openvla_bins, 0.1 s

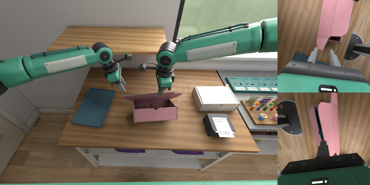R 104 -1 634, 0 65 76, -7 -75 65, 0. L -80 -30 678, 33 62 71, 8 73 -68, 40. Base. Head -1 49. Camera 734, 0 -66 -75

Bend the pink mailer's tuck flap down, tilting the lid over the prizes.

128 133 134 128 128 128 0 128 128 128 128 128 128 93 128 128 128 128 128
